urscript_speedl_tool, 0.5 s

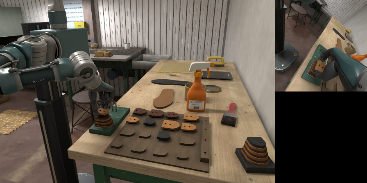R -153 335 709, 0 100 -1, 31 1 95, 37, tips 15 21 124, 24 73 125, 7 73 125, -10 42 56, -22 42 51. Camera 1314, -1 35 94, 100 3 0

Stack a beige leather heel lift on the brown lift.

speedl(in_tool([0.001, -0.001, 0.016, 0.00, 0.00, 0.00]), a=5)
rq_move(195)
set_thumb([0.000, 0.000, 0.000])
set_index([0.000, 0.000, 0.000])
set_middle([0.000, 0.000, 0.000])
set_ring([0.000, 0.000, 0.000])
set_little([0.000, 0.000, 0.000])
